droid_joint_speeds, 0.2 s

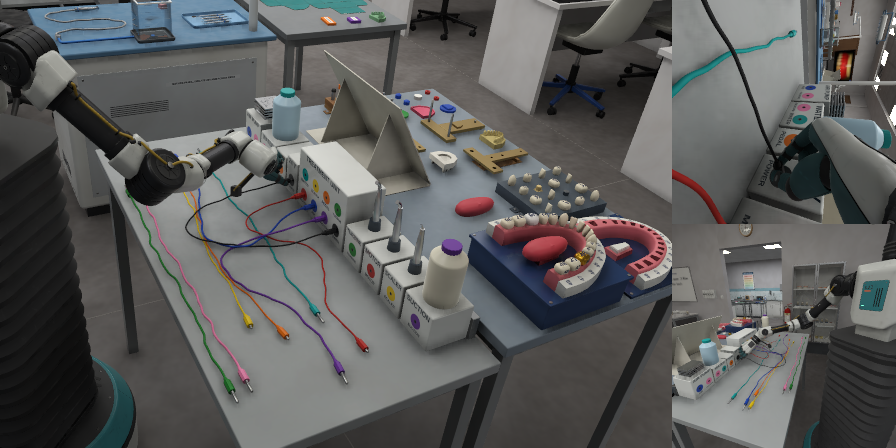R joints 2 46 79 67 -31 -85, 495 -553 53, 53 -48 -70, 67 74 0, 1, tips 16 36 124, 15 59 126, 6 45 62, -10 43 56, -22 42 51. Torso joints 430. Base. Camera -1025 -1059 1022, 80 18 -57, 28 -96 9

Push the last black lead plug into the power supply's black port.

[0.02, 0.00, -0.03, 0.03, -0.01, -0.04, 1.00, 0.001, 0.023, -0.010, 0.004, -0.023, -0.012, 0.000, 0.000, 0.000, 0.000, 0.000, 0.000, 0.000, 0.000, 0.000, 0.000, 0.000, 0.000, 0.00]
